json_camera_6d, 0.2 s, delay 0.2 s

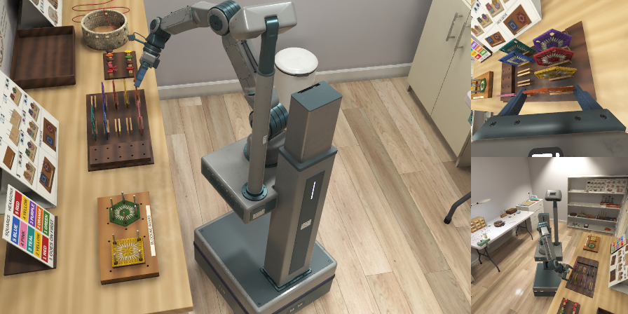R -378 -289 2161, -44 89 16, -19 -26 95, 95. Base. Camera 1458, 4 -70 -71
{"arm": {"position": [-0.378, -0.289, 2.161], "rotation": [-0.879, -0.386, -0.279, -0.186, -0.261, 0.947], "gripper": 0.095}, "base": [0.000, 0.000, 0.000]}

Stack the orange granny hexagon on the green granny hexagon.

{"arm": {"position": [-0.374, -0.311, 2.060], "rotation": [-0.939, -0.337, -0.064, 0.000, -0.185, 0.983], "gripper": 0.085}, "base": [0.000, 0.000, 0.000]}
